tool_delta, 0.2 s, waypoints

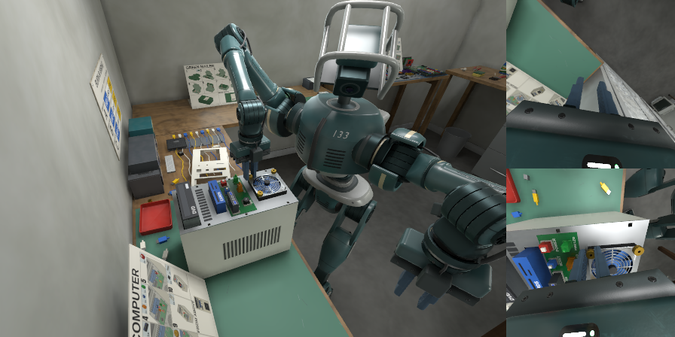R -1 486 607, 0 100 0, 87 0 50, 15. L 286 433 213, 0 100 0, 78 0 -63, 27. Base. Camera 759, 1 60 80, 100 -2 0

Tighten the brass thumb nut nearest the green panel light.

R501499500500500488495 L500500500
